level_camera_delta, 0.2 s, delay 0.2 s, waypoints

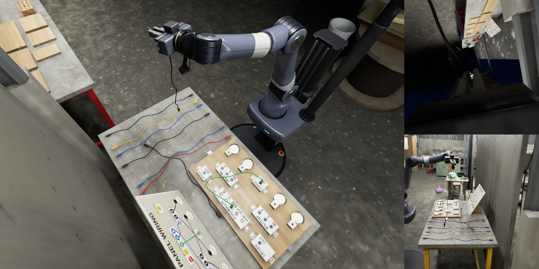R -143 420 622, -74 22 64, -65 0 -76, 10. Base. Camera 1008, 2 87 50, 100 -3 0

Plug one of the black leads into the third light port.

R504494497500500500490 B500499500
